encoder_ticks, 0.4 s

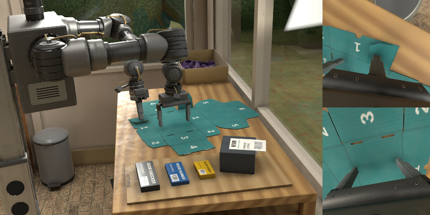R joints 91 3 -111 83 -70 3 79, 525 -42 29, 0 0 -100, -100 -3 0, 110. L joints 85 24 -107 117 -58 -13 -2, 418 74 23, 0 -30 -95, 1 95 -30, 0. Torso joints 794. Base. Camera 5 -1458 697, 29 88 -37, 94 -33 -6
3084,2080,788,2997,1256,2086,2952,110,3013,2318,836,3381,1393,1904,2022,0,794,0,0,2048

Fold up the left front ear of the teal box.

3132,2125,698,2963,1327,2158,2491,56,3141,2285,870,3398,1310,2017,2270,40,797,0,0,2048
